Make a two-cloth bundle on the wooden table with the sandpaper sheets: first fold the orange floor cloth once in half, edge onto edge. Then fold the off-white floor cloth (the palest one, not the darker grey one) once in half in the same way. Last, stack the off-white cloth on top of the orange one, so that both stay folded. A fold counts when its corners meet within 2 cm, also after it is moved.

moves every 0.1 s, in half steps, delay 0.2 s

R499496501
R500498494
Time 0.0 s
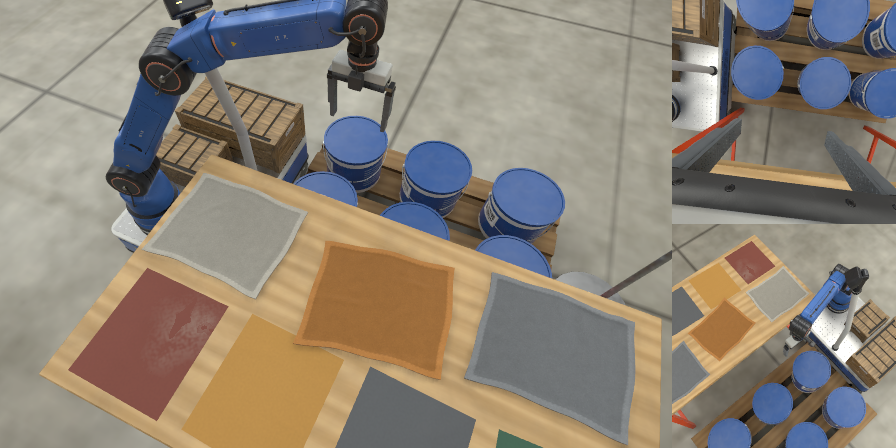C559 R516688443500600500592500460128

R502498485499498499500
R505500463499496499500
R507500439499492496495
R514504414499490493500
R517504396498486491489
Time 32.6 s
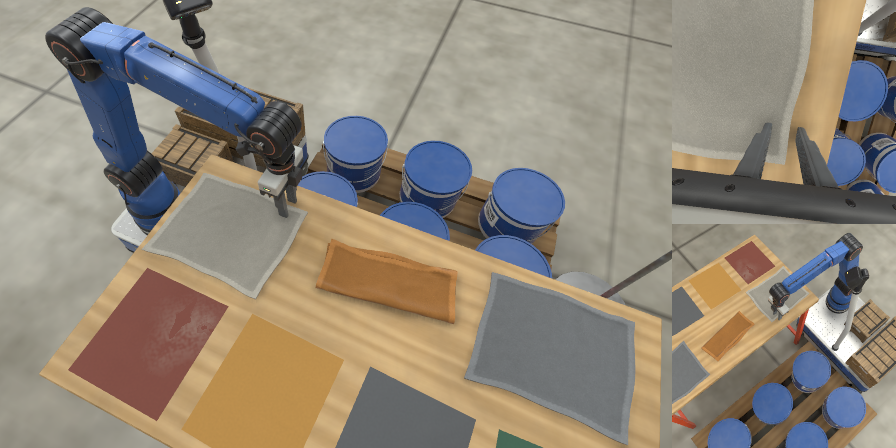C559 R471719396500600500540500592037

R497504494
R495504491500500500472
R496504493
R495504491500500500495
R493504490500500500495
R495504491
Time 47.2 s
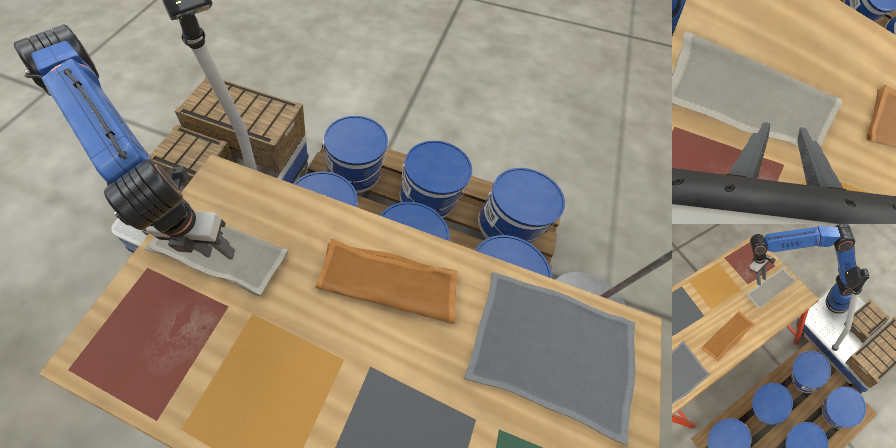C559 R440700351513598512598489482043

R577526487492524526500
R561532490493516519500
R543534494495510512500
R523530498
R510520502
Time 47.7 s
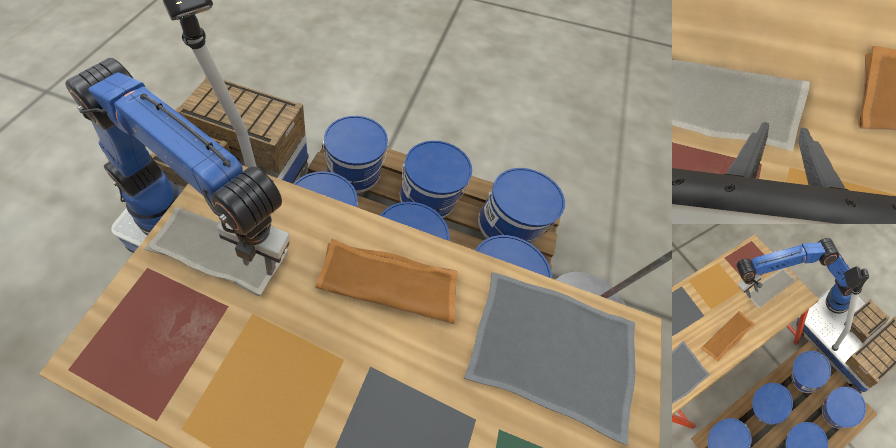C559 R460707347490599505592511463046

hold
R499500501
hold
R500496503
hold
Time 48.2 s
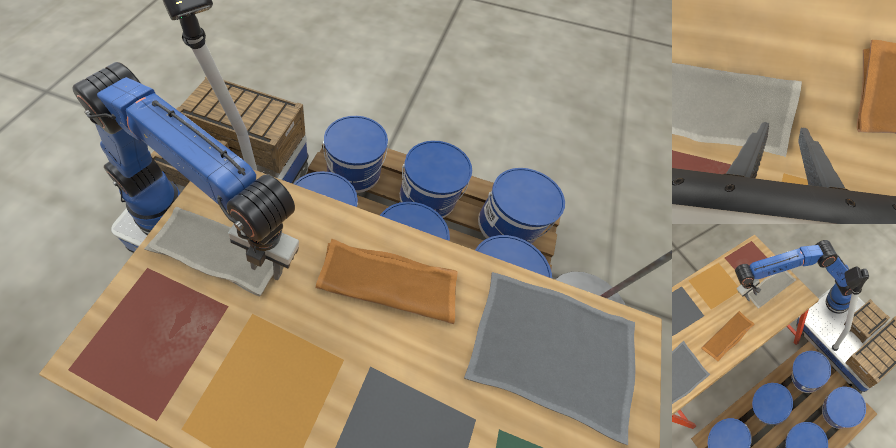C559 R462712347489599505591512461046

hold
hold
R497494503
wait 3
R497502500
R494508497
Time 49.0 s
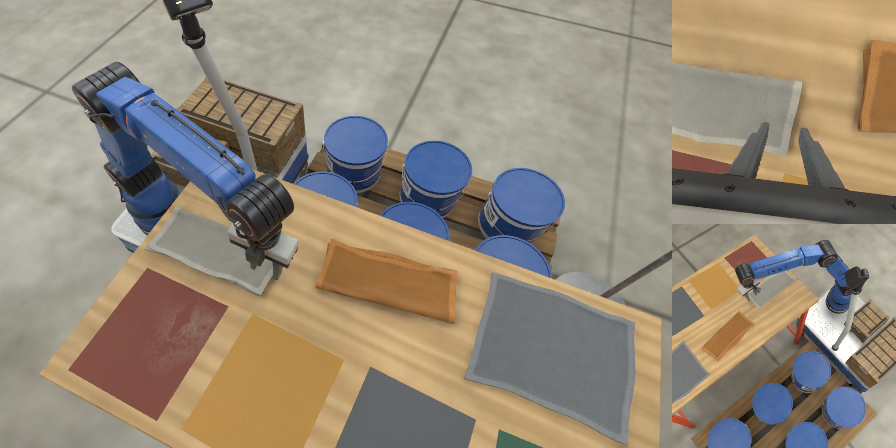C559 R462711347489599505591512461046

R493516495
R496522498
R497524500
R499520501
R499512501
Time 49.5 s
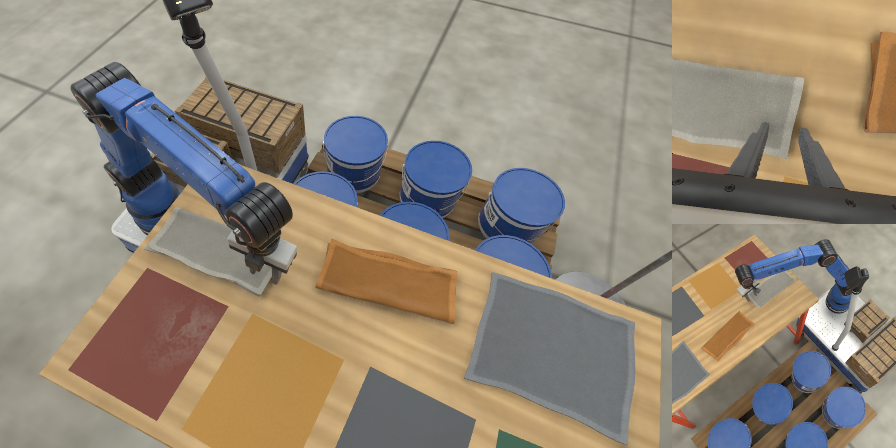C559 R461716346489599505591512461046

R500506503500500500487
R497500503
R496498504500500500475
R491498505
R488498508500500500463
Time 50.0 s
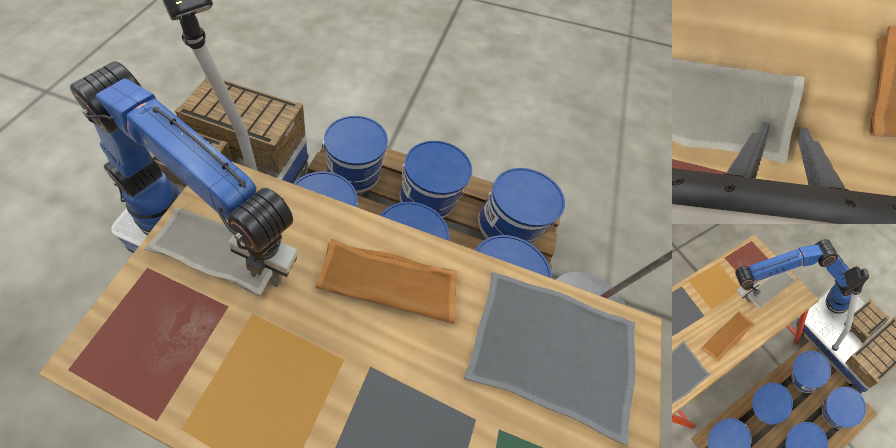C559 R461719346489599505591512461046

R488498508
R487500506500500500495
R487500506500500500495
R487502506
hold
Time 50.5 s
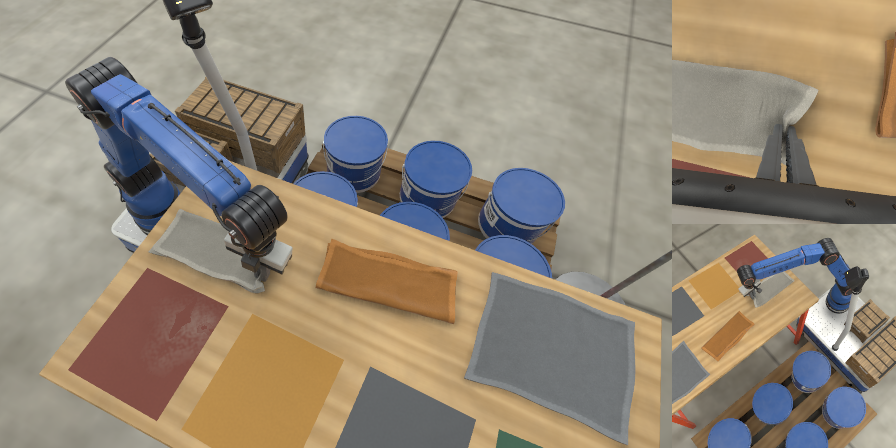C559 R458719347489599505592512461007

R493500504
hold
hold
hold
R497490503499500499500
